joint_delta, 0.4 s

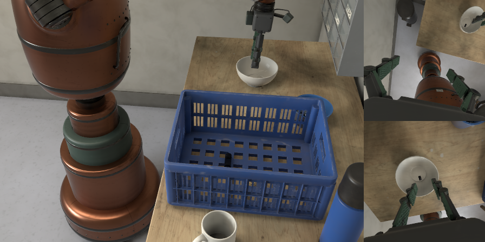R joints 125 -21 140 76 71 80 154, 664 -43 996, -6 -2 -100, 5 -100 2, 48. L joints 110 79 -72 106 -61 105 -125, 420 226 1247, 0 0 -100, 0 -100 0, 138. Torso joints 402. Camera 610 -1233 1737, -13 74 -66, 99 15 -3

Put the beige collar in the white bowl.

R536568453537458553414500
